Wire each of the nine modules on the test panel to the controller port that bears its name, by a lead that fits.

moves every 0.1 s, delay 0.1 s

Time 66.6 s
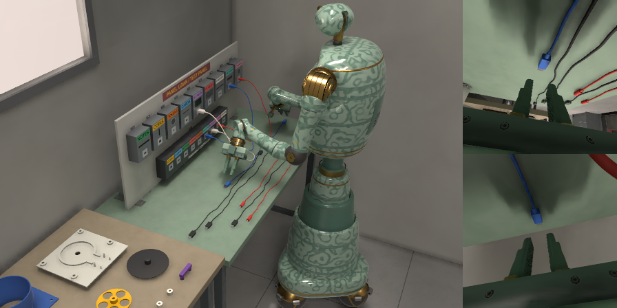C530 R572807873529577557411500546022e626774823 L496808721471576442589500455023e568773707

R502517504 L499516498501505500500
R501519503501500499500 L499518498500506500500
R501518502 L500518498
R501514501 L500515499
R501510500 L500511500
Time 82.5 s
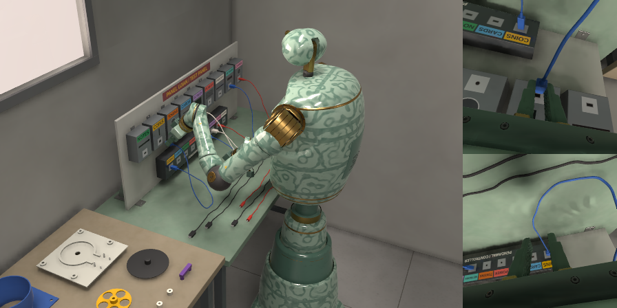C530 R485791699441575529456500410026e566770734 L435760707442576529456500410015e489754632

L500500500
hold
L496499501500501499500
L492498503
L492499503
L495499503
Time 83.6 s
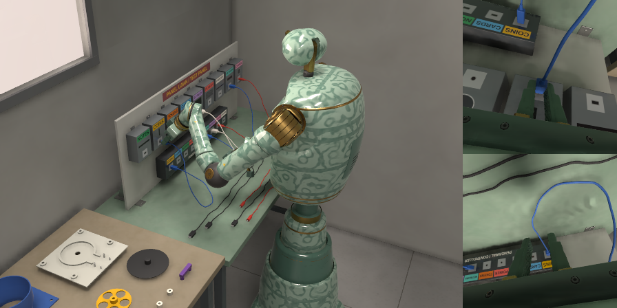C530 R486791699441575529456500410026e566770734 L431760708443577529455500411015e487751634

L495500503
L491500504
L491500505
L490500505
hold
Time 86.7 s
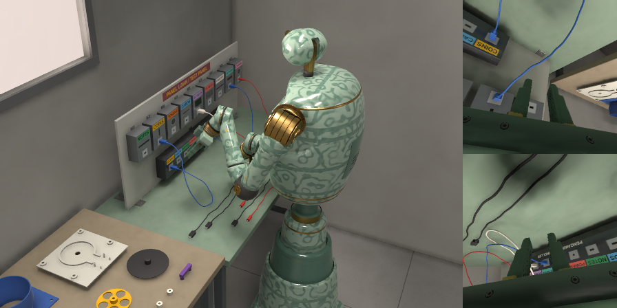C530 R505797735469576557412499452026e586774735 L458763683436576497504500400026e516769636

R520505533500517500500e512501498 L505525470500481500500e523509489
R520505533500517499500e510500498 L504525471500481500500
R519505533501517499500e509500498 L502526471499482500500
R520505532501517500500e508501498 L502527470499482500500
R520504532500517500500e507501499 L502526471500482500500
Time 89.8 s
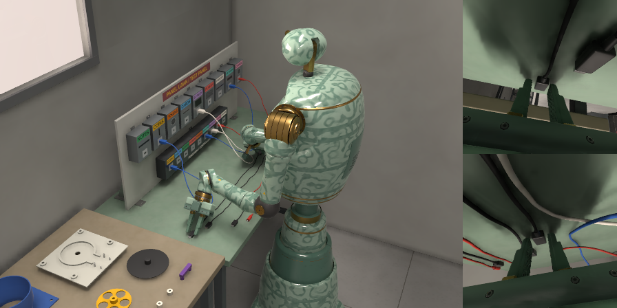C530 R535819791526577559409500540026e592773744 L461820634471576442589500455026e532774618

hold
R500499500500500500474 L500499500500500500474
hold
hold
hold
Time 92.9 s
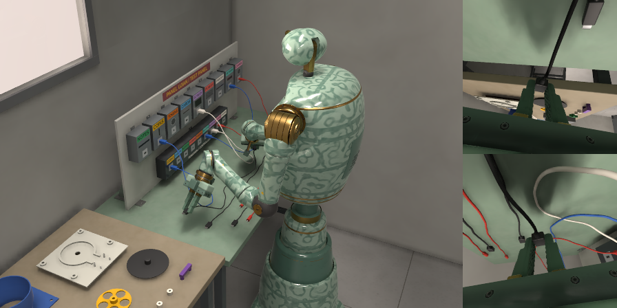C530 R526803772507576564401500510016e593774737 L455796644453576455569500427017e528773617

R481493463499482500500e500501497 L489480516500517500500e484497489
R481493464500483500500e497500498 L489479516500517500500
R481492463500483500500e496500499 L489479516500517500500
R481492463500482500500 L489480516501518500500
R480492464499482500500 L490480517501518500500
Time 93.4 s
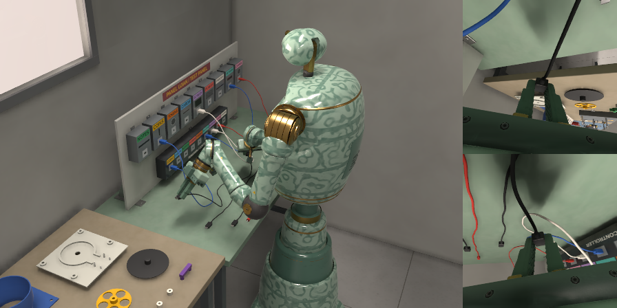C530 R516799754487576563402500480016e592774735 L450786652443577471545499411017e521772614

R479493465499483500500 L490480516500517500500
R474494468500483501500e482499505 L490480516500517500500
R468495473500482501500e476497511 L490479517500518500500e479490491
R463497482499482500500e472495516 L490479517500518501500
R459499491499482500500e470492522 L490480517500518500500
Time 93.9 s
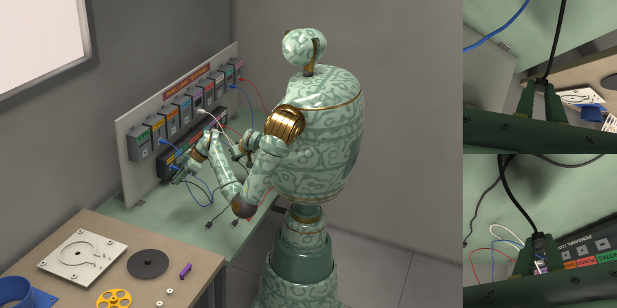C530 R499795736465576555416500446016e581773738 L444774662435576494509499400017e509767609

R458501502499482500500e471489530 L489481517501517500500
R459503509499482500500e473485537 L488481517501517500500
R460504514499482500500e475483539 L488482517500518500500
R461504516499482500500e478480538 L488482518500518500500
R463503517499483501500e480479534 L486484518500517500500
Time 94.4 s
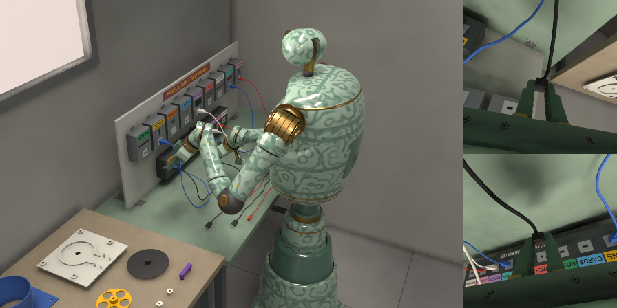C530 R479797739451576542436501423016e568767752 L438765670437576514478500402017e499761607

R465503517499485501500e482479529 L484487517500516500500
R468503516499488501500 L482489517500513500500
R471502515500492500500 L480491516501509500500
R475501514500496500500 L480495514501505500500
R479501512 L481499511
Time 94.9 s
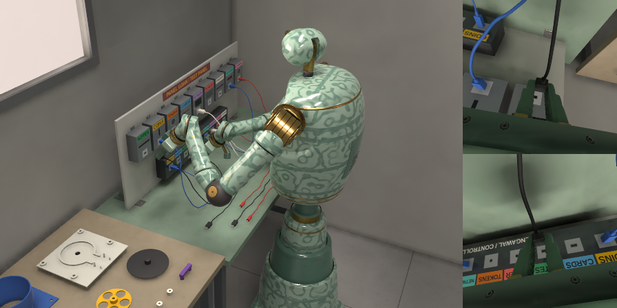C530 R460799747442576529455501411016e556756764 L427759681443577529455500410017e488752610

R484501509 L485500508
R489500506 L490500505
R495499503 L496500502
hold
hold
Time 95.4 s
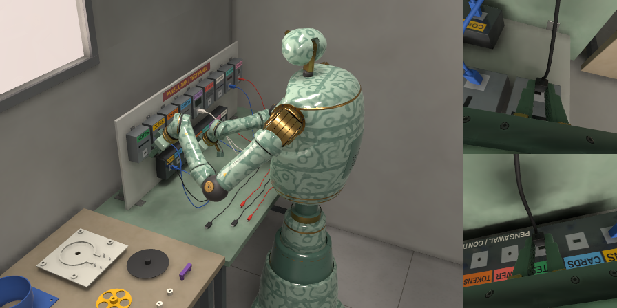C530 R454799750442576529455500410016e553754764 L422760683442577529455500411017e486751613

hold
hold
hold
hold
R496499503 L496499501
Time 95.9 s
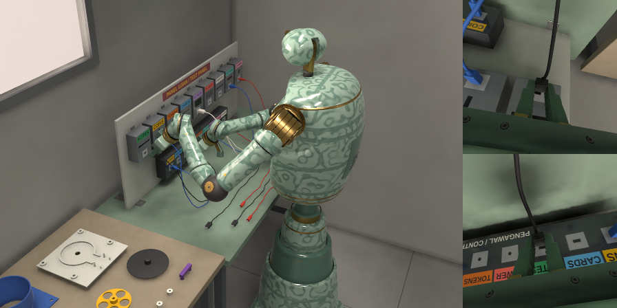C530 R455799750442576529455500410016e553754764 L422759683442576529455500410017e486751612

R492499506500499501500 L492499503499500500500
R492499505 L492500503
R495500504 L495500503
R496499502 L496499503
R496500502 L496499502
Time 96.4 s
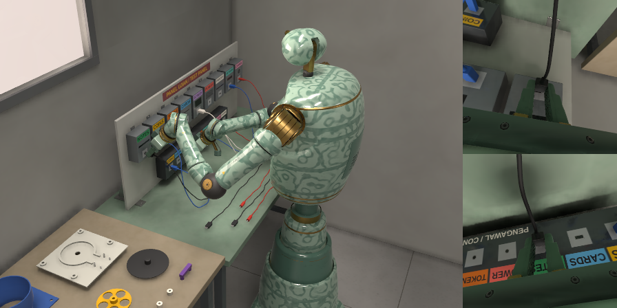C530 R451799752441576528456500410016e551753764 L418759685442577528455499410017e484750615

hold
hold
R494500503 L494500503
R491500505e492494501 L491500505
R489500506 L490500505
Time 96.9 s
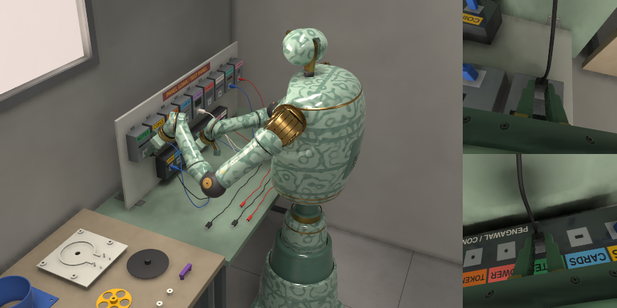C530 R451799752442576528456500410016e549752764 L417759685443578528455499410017e483749616

R488500507 L489500506
R488500507 L489500505
hold
hold
hold
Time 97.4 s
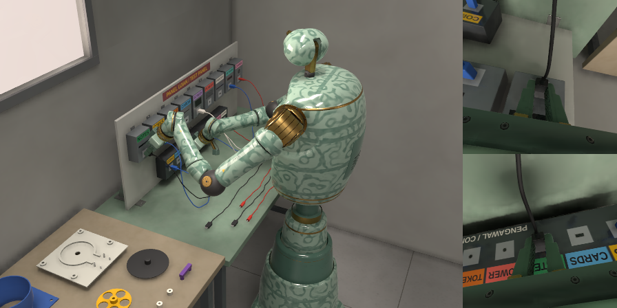C530 R449799753442577528456500410016e548751764 L416759686444578528455499411017e483748617

R497500502 L497500501
R502500500 L501500499
R503500499 L502500499
hold
hold
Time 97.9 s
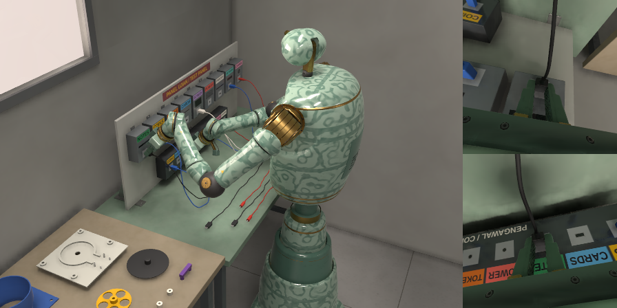C530 R449799753441575528456500410016e550752764 L416759686442577528455499411017e483749616

hold
R501499500500500500500 B500500500
hold
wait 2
R501499500500500500511 L501499499500500500511
hold
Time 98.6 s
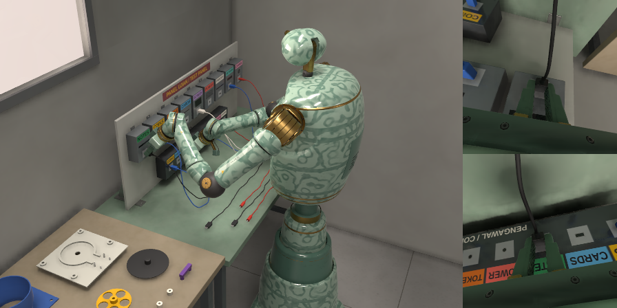C530 R449799753441576528456500410027e550752764 L416760685442577528455499411025e483749616

hold
L501500500
hold
R505496498 L504496499
R511491495 L508491497
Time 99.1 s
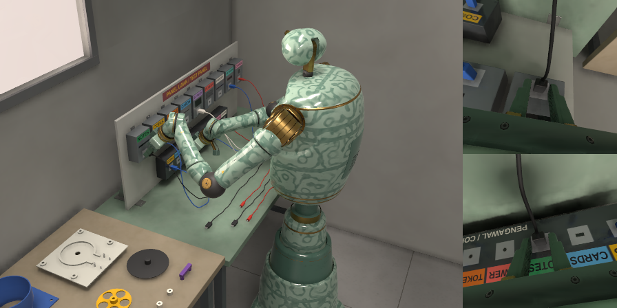C530 R450799753441576528456500410027e550752764 L417759685442577528455499410028e484749616

R519488490 L514488493
R526488486 L521487489
R535490482 L526490486500497500500
R542492479e525514501 L529494484500493500500
R545495478e527514500 L528497484500489500500
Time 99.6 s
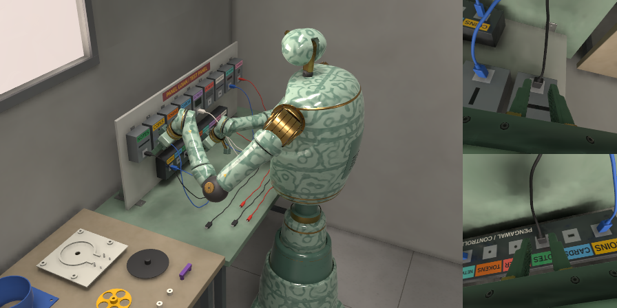C530 R464793746441575528456499410027e558757766 L427754680441576527458499409028e486751612

R545498477e528515496 L527500484500486500500
R543499479500503499500e527515490 L525504484500484499500
R541499482501506499500e525516484 L523507483500483499500
R537500487501511500500e523517478 L520511481499483500500
R534501492500516500500e521517472 L518515481499484500500
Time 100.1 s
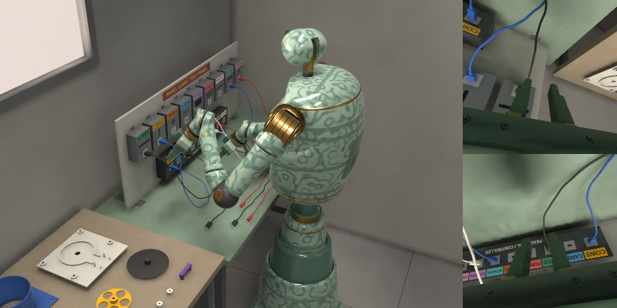C530 R487792735443576532451500413027e573765763 L441756671436576510484500401028e495759614

R532502498500518500500 L516518481500484500500
R532503504500518500500 L514520480500483500500
R530505510500518499500 L512521481500483500500
R528506516500519499500 L510522482500484500500
R524507521501519500500e518504488 L508523482499484500500e516506494
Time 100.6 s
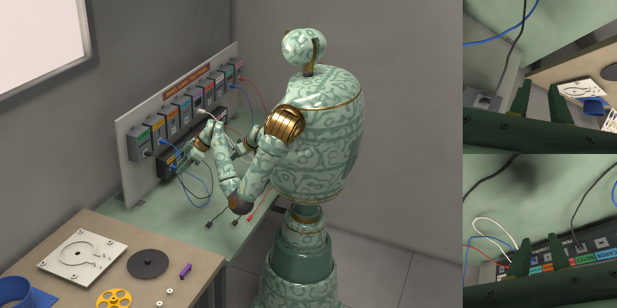C530 R504794737457576548425499434027e586772749 L449766660436576490515500401028e508767614

R521507524501518500500e515502493 L507524482499484500500
R518507527500518500500e512502492 L507524483500484500500
R516507528500518500500e509502492 L507524483500484500500
R515507528500518500500e506501492 L506524483500484500500
R514507528500518500500e504501493 L506524483500485499500
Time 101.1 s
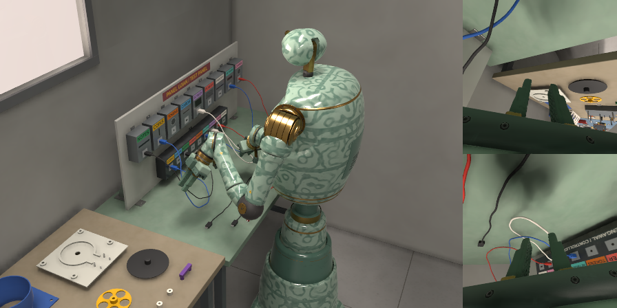C530 R516798753478576561406499466027e595773744 L453781650443576469547500412028e518771611

R514507528501518500500e502501493 L507524483500485500500
R514507528500518500500e501501493 L507524483500484500500
R514507527500518500500e499501494 L507523483500484500500
R514507527500517499500 L507523483500484500500
R514507527500517500500 L507523484500485500500e515504508
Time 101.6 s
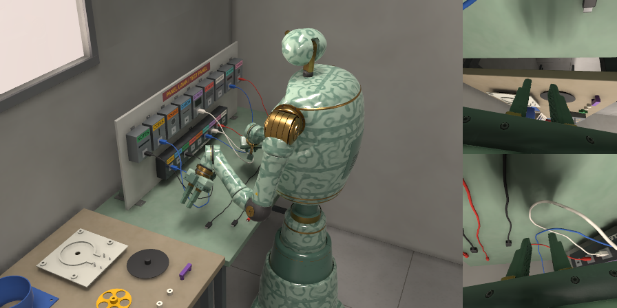C530 R523803769500577564400500500027e595774740 L456794640455576454572500430028e525772612

R514507527500518500500 L507523485500485500500e514503509
R513506525501517500500 L506520486500486500500e512502508
R512505522501515500500 L505517488500488500500e511502509
R510504518500512500500 L505515490500491500500e508502507
R508503514500509500500 L504512492500493500500
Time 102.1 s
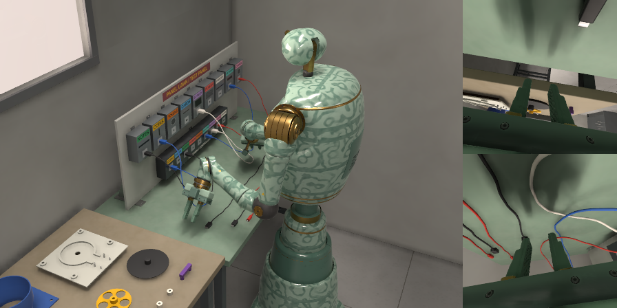C530 R530806782519577561405500530027e592774739 L459805633467576444586500449028e531774617

R506503511500507500500 L503508494500494500500
R504502507500505500500 L502506496501496500500
R502501504500503500500 L501503498501498500500
L501500499500499500500
R500499500 L500499500
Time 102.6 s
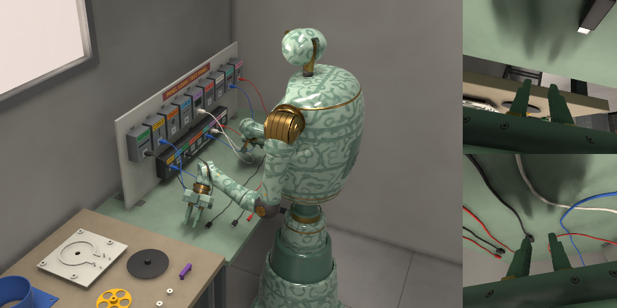C530 R532807785524577559407500538027e590774739 L460808631471577442590500456028e532774617

hold
hold
B499496499
B496487498
B492476497
B490468496
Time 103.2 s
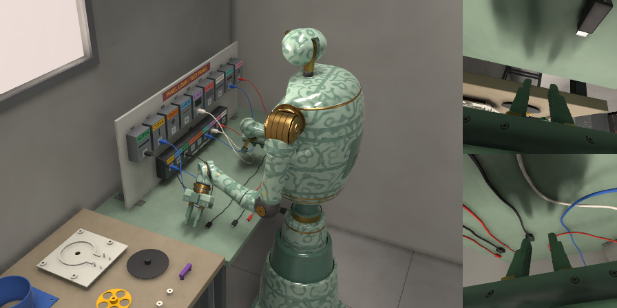C530 R535807788524577560407500538027e594774743 L462808634471577443589500455028e535774622

B489465495
B489465495
B490468496
B492475497
B495485498
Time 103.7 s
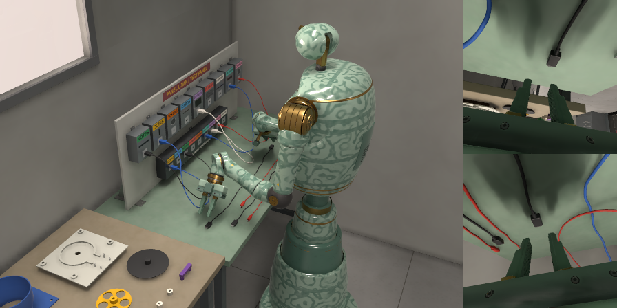C530 R550807803525577559408500539027e608774756 L475808650470576443589500454028e547774636

hold
hold
hold
hold
hold
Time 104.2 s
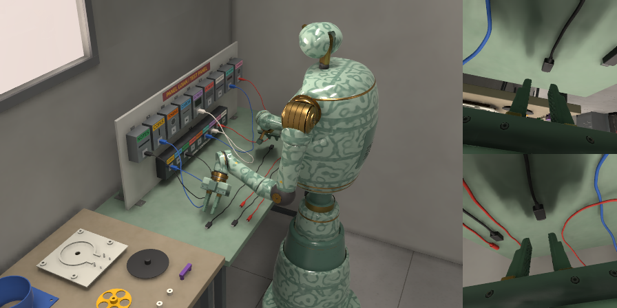C530 R552807804525577559408500540027e609774757 L477808652470577443589500453028e548774637

hold
hold
R498506500 L500505495
R496512501500499500500 L501511491500499500500
R495516501 L501517490
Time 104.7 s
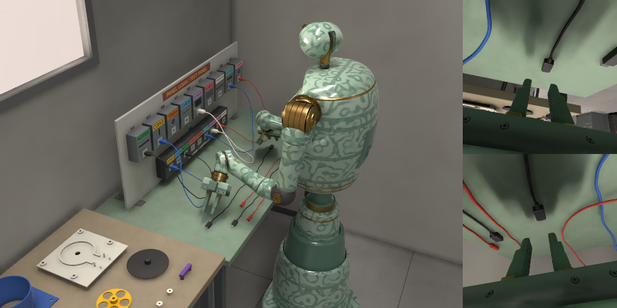C530 R552808805525577559408500540027e609774757 L477809651470577443589500453028e548774636

R496519500500499500500 L500519491500499500500
R498517500500499500500 L500518494
R500514500 L501515498
R500510500 L501511500
R500507500 L500507500
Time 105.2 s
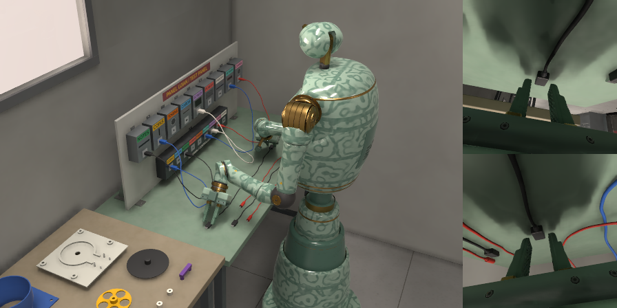C530 R550817805525577559408500538027e608774760 L477818647471576442589500455028e547774632

L500504500e497499496
hold
hold
R500500499500500500472 L500499500501500500472
hold
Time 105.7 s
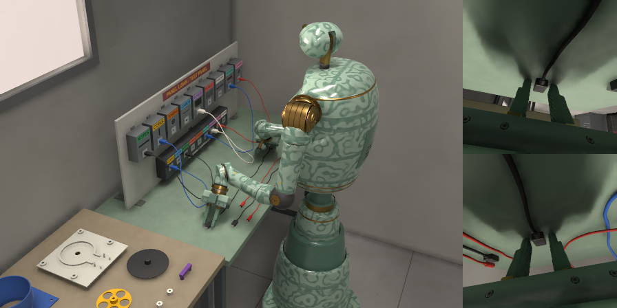C530 R550819805524577559408500538027e608774761 L477820648471577443589500455025e546773631

hold
hold
R500498500e501499504 L500499500
R500493500 L501493500
R500486500 L501486501
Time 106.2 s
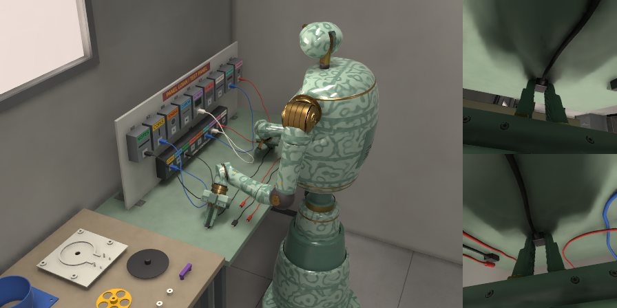C530 R550818805524577559408500538016e609773761 L477819648471577443589500455017e547773631

R500477499 L501477501
R500470498 L501469501
R500464499 L501464501
R499462499e491501489 L500463501
R499469499 L500468501
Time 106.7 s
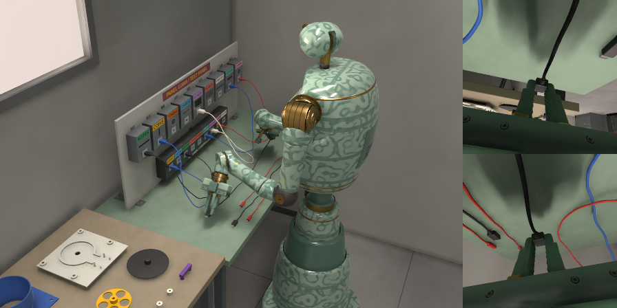C530 R550804804524577559408500538016e607774756 L478805648471577444589500454017e550774635

R500478499 L501478501
R500488500 L501489500
R500496500
L500499500
hold
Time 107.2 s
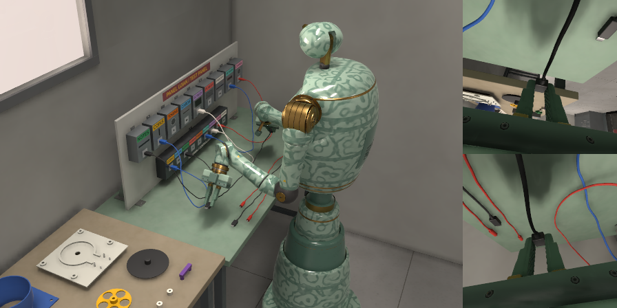C530 R550796804525577559408500538016e604774753 L478797648471577443589500455017e551774641

hold
hold
B500496500
B500488500
B500480500
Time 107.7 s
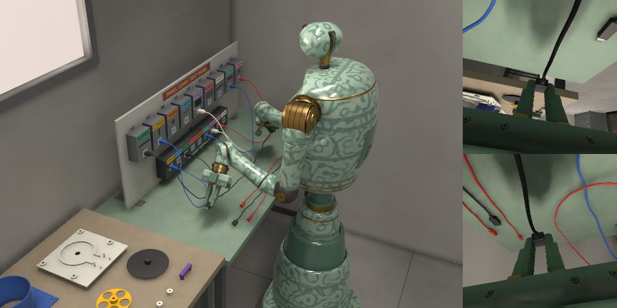C530 R550795805525576560408500538016e605774755 L478797650471577443589500455017e552774643

B500472500
B501465500
B501459501
B500455501
B500450500
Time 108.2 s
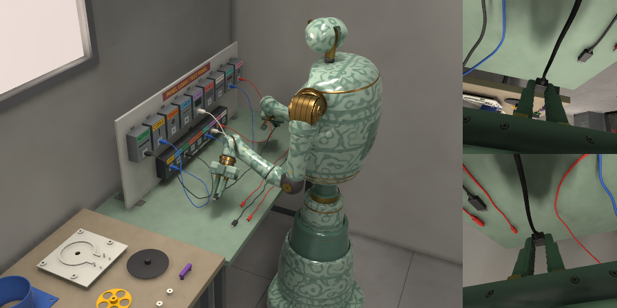C530 R559796824525577560408500538016e613774773 L487797668471577443589500455017e561774661

L501499500 B501448500
B501447501
B500447501
B500448500
B500451500
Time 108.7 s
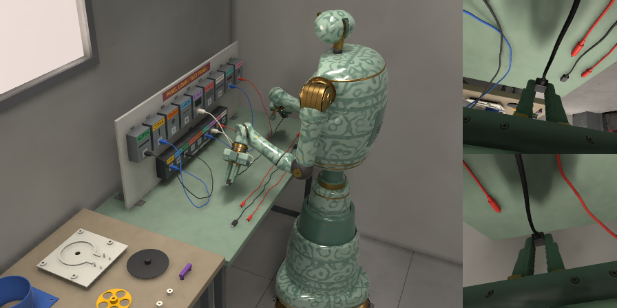C530 R571796847524577559407500538016e624774794 L499797691471577443589500455017e571774682

B501454500
B501460500
B500467500
B500473501
B500481501
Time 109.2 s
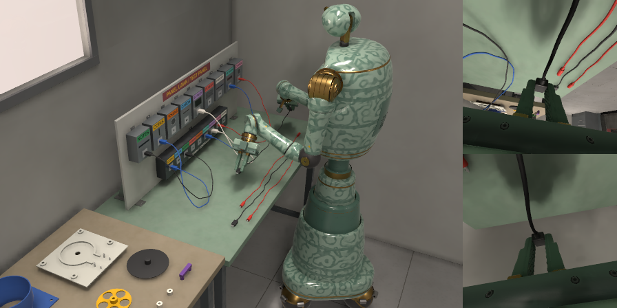C530 R580796867524577559407500538016e634774815 L509796712471577443589500455017e581774703

B500489500
hold
hold
hold
hold
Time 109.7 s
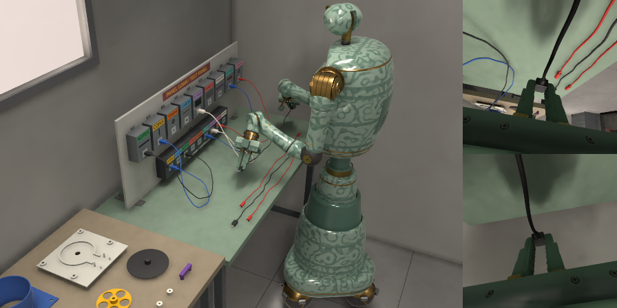C530 R582796871524577560407500538016e636774820 L511797715471577443589500455017e584774708

hold
R497499496500498500500 L500497504500503500500
R494499490500495500500 L499494509500506500500
R491499484500492500500 L498491515500509500500
R487500479500489500500 L497487521500512500500
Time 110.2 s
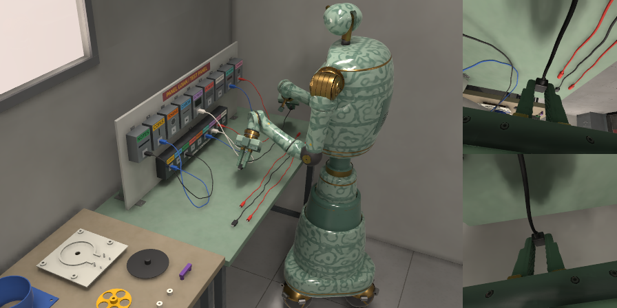C530 R580795867520576561405500531016e637774819 L510794719467577445585500448017e583774708

R483499473500486500500 L496485526500515500500
R480499469500485500500e502500500 L495483529500516500500
R479499466500483500500e501500502 L496483530500517500500
R479499466500483500500e499500501 L496482531500518500500
R478499466499483500500e497500501 L496482531500518500500
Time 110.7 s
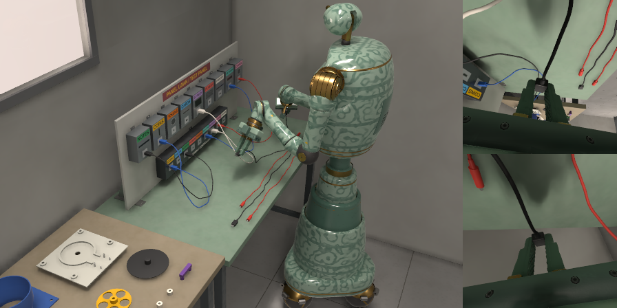C530 R570795852503576565400500505016e638774818 L508786733453577456568500426017e580774710

R478499466499483500500e495499502 L496483531501518500500
R478500465500482500500 L496483531500518500500
R478500465500482500500 L497482531500518500500e484497505
R476499467499483500500 L497482532501517500500e483496506
R473499469499483500500 L496482532500518500500
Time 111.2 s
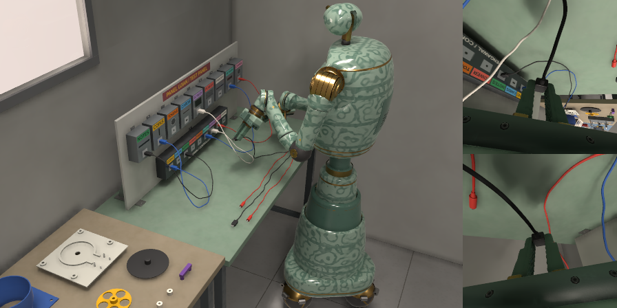C530 R558794832482576563404500472016e635774819 L506777750441577475539500408017e573772713

R468500473500482500500 L497482531500518500500
R464502479500482500500e475493517 L498483531500518500500
R462503488499483500500e472490524 L498483532500518500500
R460503497499483500500e472488528 L497482532500518500500
R459503504499482501500e473485532 L497482532501517500500
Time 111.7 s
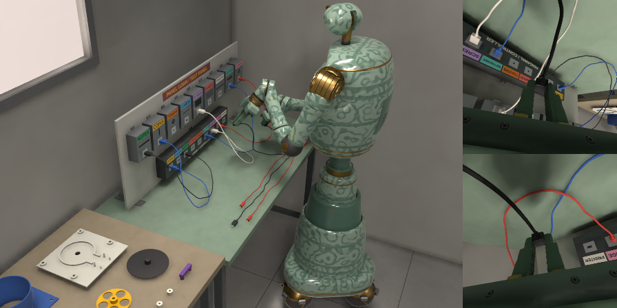C530 R536795821462576553420501440017e619769828 L504766770436577498502499400017e562768719

R460504510499482501500e476482535 L498482532501517500500
R461504514499482500500e478479535 L498483532500518500500
R463503516499482500500e480478533 L496484532500518500500
R464503516499483500500e483479528 L493485531501518500500
R466503516499484500500e483479523 L491486530501517500500
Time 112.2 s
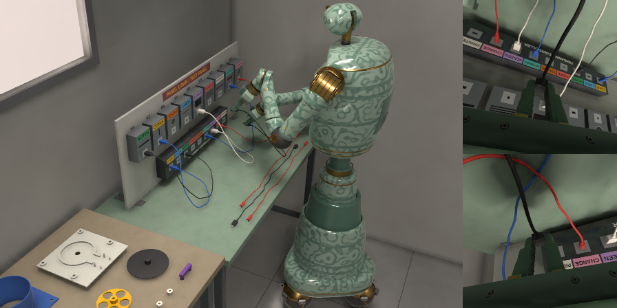C530 R515798828447576537444501417017e607758845 L502757788439577519469500405017e551762724

R469502515499488501500e484482515 L488489528500513500500
R471501514499493501500e484485507 L485492525500509500500
R475501513e484488501 L483496520501505500500
R479501511500499500500 L482499514
R484500508 L485501508
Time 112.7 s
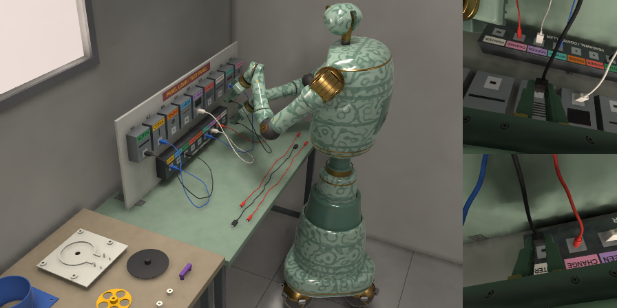C530 R500799835442576530455501411017e598751848 L493754800443577528455500411017e540753728

R490500506 L489501504
R496499503 L495501502
R499499501
hold
hold
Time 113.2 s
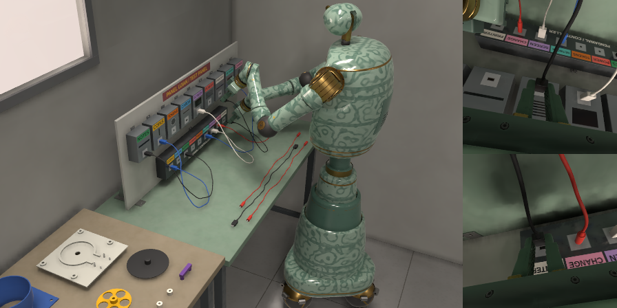C530 R497800836442576530455501411017e596749847 L490754802443577529455500411017e539752728

R497499501
R494498503499500499500
R494498503
R495499502
R496499502
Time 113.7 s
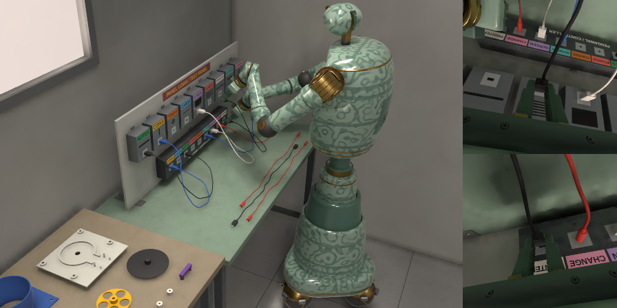C530 R495799837443577529455500411017e594748846 L490754801443577529455500410017e539752728

R496499502
hold
hold
R496500502
R493500504
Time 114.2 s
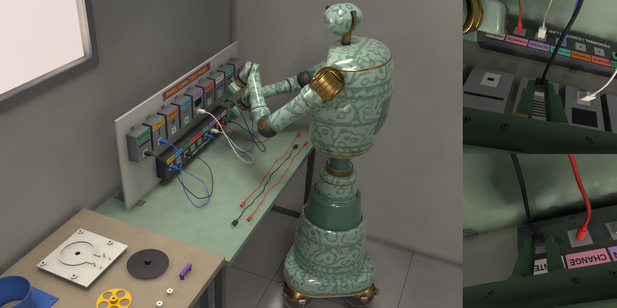C530 R494799838443577529455501411016e593747846 L491754801443577529455500410017e539752728

R493500504
R492500505
hold
hold
R499500501
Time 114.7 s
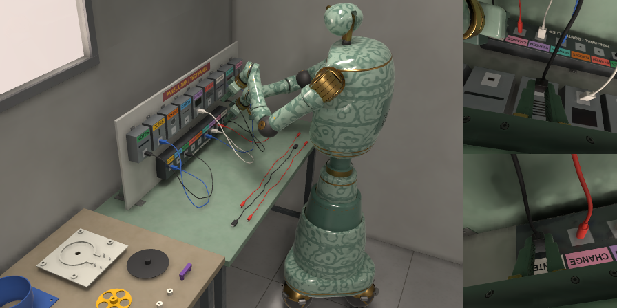C530 R492799838444577529455501411016e592746845 L491754801443577529455500410017e539752728

R502500500
R503499499
hold
hold
hold
